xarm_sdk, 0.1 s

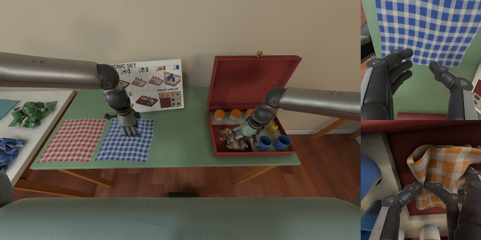R 459 -343 25, 1 0 -100, 0 100 0, 0, tips 0 -6 145, 23 79 145, 0 12 146, -23 78 145. L 464 227 113, -1 0 -100, 100 0 -1, 30, tips 0 25 145, 23 -22 146, 0 -23 147, -23 -23 147. Base. Head 0 54. Camera 127 0 668, 58 0 -81, 0 -100 0
right.set_servo_cartesian([459.4, -343.5, 24.5, 180.0, 0.8, 179.7])
right.set_gripper_position(0)
right.move_thumb(0.0, -5.8, 145.0)
right.move_index(23.0, 78.9, 144.5)
right.move_middle(0.0, 11.7, 146.1)
right.move_ring(-23.0, 77.9, 144.9)
left.set_servo_cartesian([464.4, 227.4, 112.8, -179.6, 0.0, 90.3])
left.set_gripper_position(202)
left.move_thumb(0.0, 24.6, 144.7)
left.move_index(23.0, -22.5, 146.3)
left.move_middle(0.0, -23.1, 146.7)
left.move_ring(-23.0, -23.0, 146.8)
base.move(0.0, 0.0, 0.0)
head.move(-0.1, 54.3)

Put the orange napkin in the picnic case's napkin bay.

right.set_servo_cartesian([459.4, -342.9, 28.6, 180.1, 0.8, 179.7])
right.move_thumb(0.0, 2.2, 141.1)
right.move_index(23.0, 78.0, 144.8)
right.move_middle(0.0, 0.6, 141.9)
right.move_ring(-23.0, 77.8, 144.9)
left.set_servo_cartesian([464.5, 227.2, 112.8, -179.6, 0.1, 90.3])
left.set_gripper_position(207)
left.move_thumb(0.0, 24.7, 144.6)
left.move_index(23.0, -22.4, 146.4)
left.move_middle(0.0, -23.8, 146.7)
left.move_ring(-23.0, -22.6, 146.7)
base.move(-0.1, 0.1, 0.0)
